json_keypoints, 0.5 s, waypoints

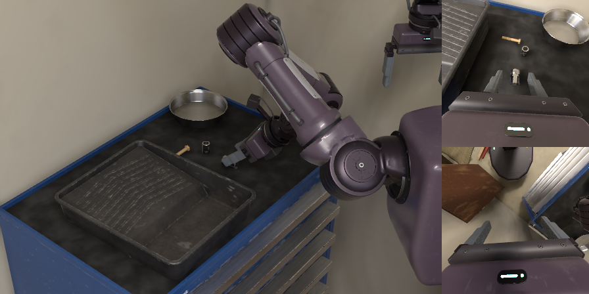R 375 16 1235, 0 0 -100, 0 100 0, 110. L 467 378 1002, 42 60 -68, 82 -57 0, 55. Camera -908 567 1998, 81 -9 -58, -10 -99 1
{"right": {"points": [375.3, 16.6, 1355.0, 375.1, -48.6, 1235.0, 375.1, 81.4, 1234.9]}, "left": {"points": [416.4, 306.3, 1084.3, 497.4, 356.8, 1002.4, 435.6, 399.7, 1002.4]}}

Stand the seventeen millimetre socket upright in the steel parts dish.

{"right": {"points": [375.6, 17.5, 1354.9, 375.5, -47.6, 1235.0, 375.5, 82.4, 1234.8]}, "left": {"points": [420.4, 312.2, 1060.1, 501.3, 362.7, 978.1, 439.5, 405.6, 978.1]}}
